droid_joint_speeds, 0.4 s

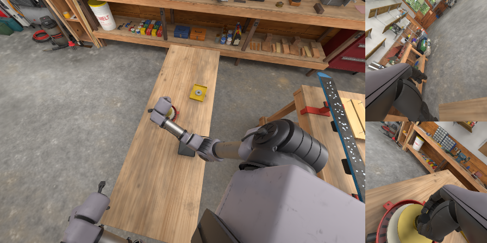R joints 15 -1 87 -28 -76 48, 540 -337 100, -1 1 -100, 68 -73 -1, 20, tips 16 29 124, 22 64 125, 5 65 125, -11 40 63, -27 37 56. L joints 4 4 121 147 99 -150, 451 296 159, -10 21 -97, -69 -72 -9, 96, tips 15 12 123, 26 -105 124, 5 -106 125, -16 -106 122, -40 -102 103. Torso joints 621. Base. Camera 193 -50 831, 23 -34 -91, -83 -55 0

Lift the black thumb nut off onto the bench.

[-0.13, 0.61, 0.33, 1.91, 0.21, -2.20, 0.94, 0.000, 0.000, 0.000, 0.000, 0.000, 0.000, 0.000, 0.000, 0.000, 0.000, 0.003, -0.010, 0.000, 0.003, -0.008, 0.00, 0.00, 0.00, 0.00, 0.00, 0.00, 0.00, 0.000, 0.000, 0.000, 0.000, 0.000, 0.000, 0.000, 0.000, 0.000, 0.000, 0.000, 0.000, 0.000, 0.000, 0.000, 0.000, 0.000, 0.000, 0.000]
